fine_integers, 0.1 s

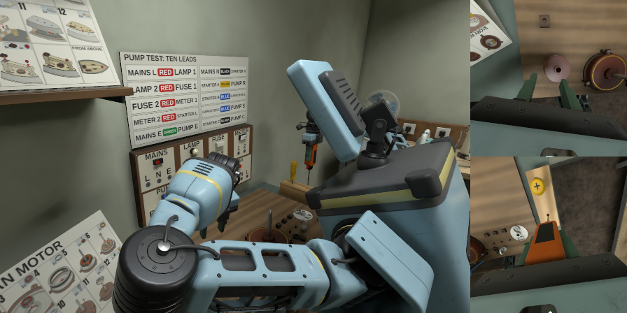R 485 -453 239, -3 -1 -100, 0 -100 1, 42. L 422 252 219, 24 -7 -97, -26 -97 0, 45. Base. Camera -31 664 651, 63 -70 -33, -74 -67 1
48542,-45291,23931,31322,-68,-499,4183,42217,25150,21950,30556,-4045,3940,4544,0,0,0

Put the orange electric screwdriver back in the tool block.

48547,-45239,24052,31322,-66,-487,3187,42198,25154,21952,30555,-4046,3942,4544,-2,-2,0
